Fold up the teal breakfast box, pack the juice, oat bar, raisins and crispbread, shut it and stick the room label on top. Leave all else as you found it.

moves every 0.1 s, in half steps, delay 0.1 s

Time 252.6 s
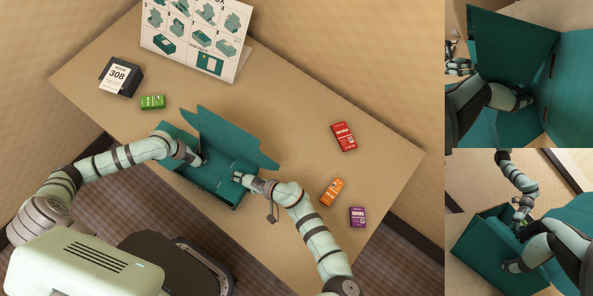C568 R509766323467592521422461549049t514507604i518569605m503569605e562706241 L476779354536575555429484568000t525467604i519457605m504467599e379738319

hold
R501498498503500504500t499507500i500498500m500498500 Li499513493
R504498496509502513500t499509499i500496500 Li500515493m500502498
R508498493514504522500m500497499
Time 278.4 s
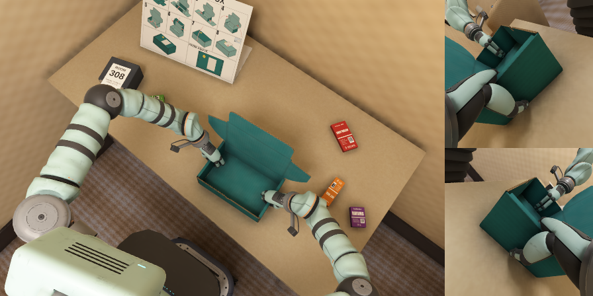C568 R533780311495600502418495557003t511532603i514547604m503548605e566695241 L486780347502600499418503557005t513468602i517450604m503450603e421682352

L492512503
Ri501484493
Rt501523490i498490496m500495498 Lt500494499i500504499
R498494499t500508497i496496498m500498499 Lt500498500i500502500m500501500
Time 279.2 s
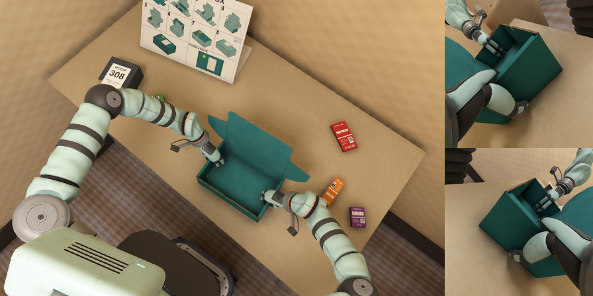C568 R533779311495600502418495557008t512529604i519549605m503550605e566694241 L485780347502600499418502557008t513469603i517448605m503448604e421681352

R498472499t500494500i500506500m500506500 L496478500t500507500i500494500m500494500
R499434497502500501500t500488500i500513500m500510500 L496432500t500515501i500486500m500488501
R505396494503502504500i499513500m501510500 L493390501500496496500t500520501i500483500m500483501
R522390482511506514500t501492500i499507500 L479388512497482483500t500522501i500481500m500482501
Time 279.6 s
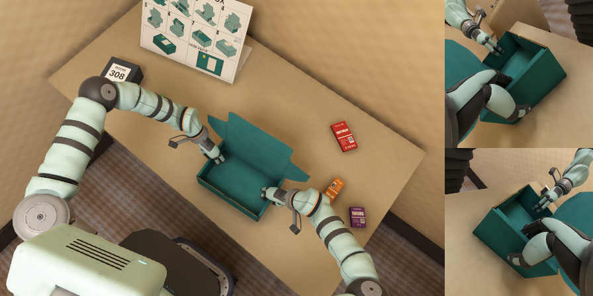C568 R533768311495600503418494557024t512522604i519559605m503558605e568689239 L485770348502600499418502557028t513478603i517438605m503439605e420675353

R542406469519512525500 L463410526495466471500t500521501i500484500m500481500
R568434458514520521500i499499500 L451444536493458461500t500516500i500488500
R587458451503526508500 L446474540493454456500
R583470454485526486500 L445490544493452456500t500504500
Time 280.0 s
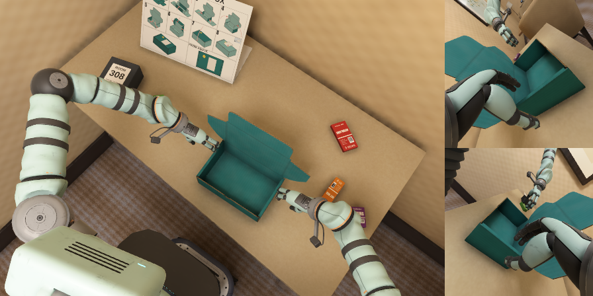C568 R545750304484598514427478565034t513516604i518563605m504563605e574681222 L478754354526597499409525533071t513502605i517418605m503418605e395668354

R570476463469524471500 L444494546493450456500m501499500
R542482478476514477500 L442494545494450457500
L441496547495448460500e398626414
L442498549492442467500e421626403
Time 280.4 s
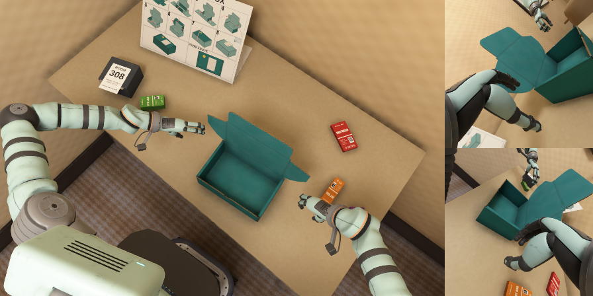C568 R558746297499600501436499576034t513516604i518562605m504563605e574670216 L467752364553584509415553498075t513505605i517417605m504417605e365691344

L442500554487436476500
R502498496 L441502556484434488500
L443504557479436501500e493594419
L447504557474438512500
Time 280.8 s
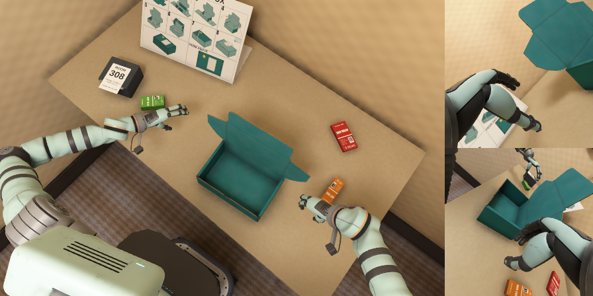C568 R558746297500600500435499576034t513516604i518562605m504563605e574669216 L455752376555579525434560456075t513505605i517417605m504417605e352715324

L450506556471440517500
L452506557470442521500
L454504557468442520500
L455504556470442521500
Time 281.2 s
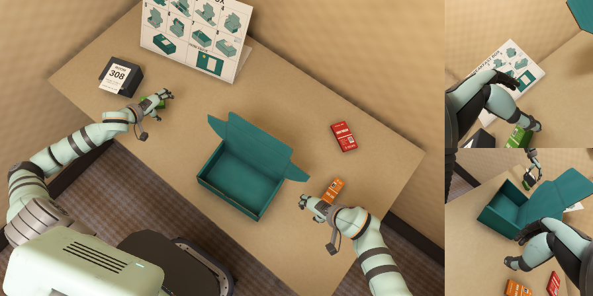C568 R558747297500600500435500576034t513516604i518562605m504563605e574669216 L444754389533591525455538419075t513505605i517417605m504417605e356726317

L455504556469442522500
L454506557469442522500
L454512557470444521500e566492551
L462534546473454518500
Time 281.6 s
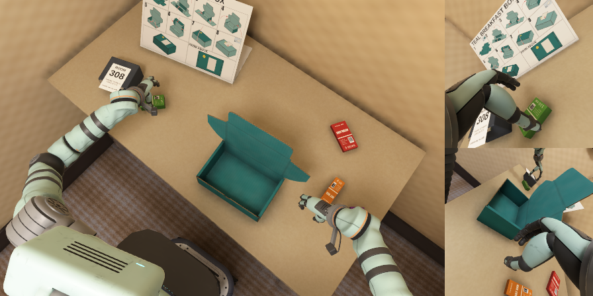C568 R558747297500600500435500576034t513516604i518562605m504563605e574669216 L433757402510599511490512401075t513505605i517417605m504417605e368728325

L473552531481466515500
L486540515491482509500
L494514504498494504500
hold
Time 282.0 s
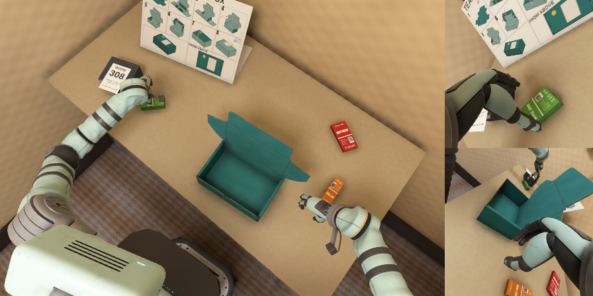C568 R558747297500600500435500576034t513516604i518562605m504563605e574669216 L428766408500600500510500400075t513505605i517417605m504417605e378728330

hold
L496524498t500498500i500503500m500503500
L496550498t500496500i500506500m500506500
L498554499t500496500i500506500
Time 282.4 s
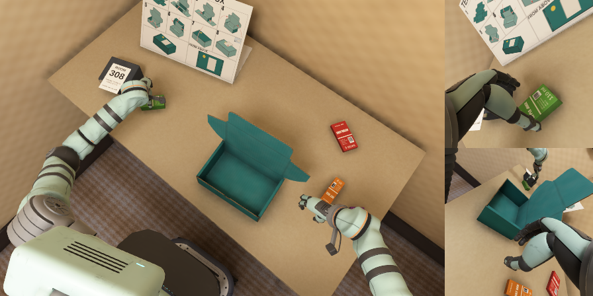C568 R558747297500600500435500576034t513516604i518562605m504563605e574669216 L428770408500600500510500401072t513503605i517419605m504418605e379729330

L498548499t500496499i500506500m500506500
L499534497t500496499i500506500m500505500
L499520497t500495500i500506500m500505500
L499508497t500494500i500506500m500505500
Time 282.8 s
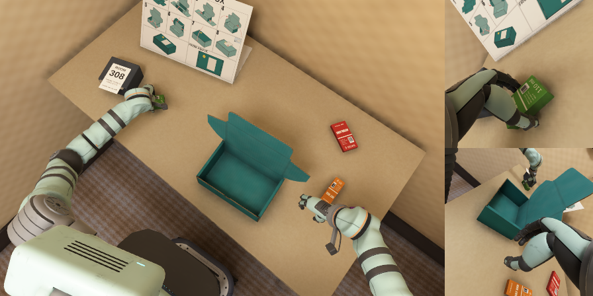C568 R558747297500600500435500576034t513516604i518562605m504563605e574669216 L428780408500600500510500401059t513498604i517427605m504425605e380731328

Lt500494500i500506500m500505500
Lt499495500i500506500m500505500
L498498499t499495500i500505500m500505500
Lt500495500i501500500m500505500
